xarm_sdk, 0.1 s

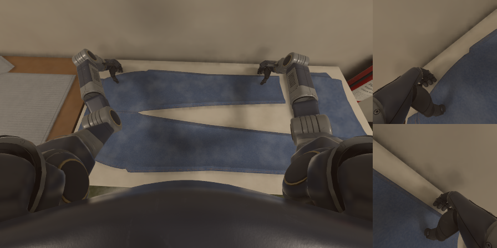R 658 -424 837, 0 0 -100, 100 -5 0, 63, tips 15 8 124, 21 86 126, 4 86 125, -12 86 122, -27 88 110. L 670 386 836, 0 0 -100, -100 5 0, 63, tips 15 -8 124, 21 -86 126, 4 -86 125, -12 -86 122, -27 -88 110. Base. Head 0 66. Camera 94 0 1458, 40 0 -91, 0 -100 0
right.set_servo_cartesian([658.4, -424.4, 836.7, 180.0, -0.1, 87.1])
right.set_gripper_position(554)
right.move_thumb(15.1, 8.2, 124.5)
right.move_index(21.0, 85.7, 125.6)
right.move_middle(4.0, 85.9, 125.2)
right.move_ring(-12.4, 86.2, 121.7)
right.move_little(-27.1, 88.2, 109.5)
left.set_servo_cartesian([670.1, 386.2, 836.1, 180.0, 0.1, -92.7])
left.set_gripper_position(557)
left.move_thumb(15.0, -7.8, 123.8)
left.move_index(21.0, -85.9, 125.7)
left.move_middle(4.1, -85.5, 125.2)
left.move_ring(-12.4, -86.0, 121.6)
left.move_little(-27.1, -88.2, 109.5)
base.move(0.0, 0.0, 0.0)
head.move(0.0, 66.0)

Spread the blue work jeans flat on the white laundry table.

right.set_servo_cartesian([658.1, -424.2, 834.2, 180.0, -0.1, 87.1])
right.set_gripper_position(558)
right.move_thumb(15.2, 8.4, 124.5)
right.move_index(21.0, 85.9, 125.6)
right.move_middle(4.1, 85.7, 125.2)
right.move_ring(-12.5, 86.0, 121.7)
left.set_servo_cartesian([670.3, 386.1, 833.8, 180.0, 0.1, -92.7])
left.set_gripper_position(559)
left.move_thumb(15.0, -7.8, 123.6)
left.move_index(21.0, -86.0, 125.7)
left.move_middle(4.1, -85.2, 125.2)
left.move_ring(-12.5, -85.9, 121.6)
base.move(-0.1, 0.1, 0.0)
